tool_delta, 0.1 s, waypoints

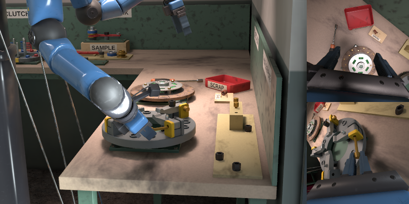R -25 432 1220, 40 65 65, 54 40 -74, 15. L 110 264 1910, 33 94 3, 23 -5 -97, 94. Base. Camera 511, -1 28 96, 100 2 0

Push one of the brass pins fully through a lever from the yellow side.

R511500515500501500485 L500500501500499500500 B500500500
